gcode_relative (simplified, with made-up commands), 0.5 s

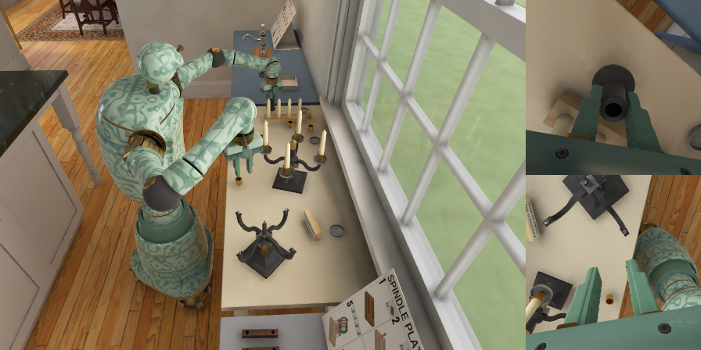R 411 -340 338, 0 0 -100, -92 -38 0, 28. L 552 521 69, 0 0 -100, 91 42 0, 25. Base. Camera 437 -1107 1023, 3 74 -68, 100 -4 0

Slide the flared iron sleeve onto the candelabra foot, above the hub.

T2 G91 G1 X0.8 Y-0.1 Z111.4 A0.0 B0.0 C0.0 S14.3
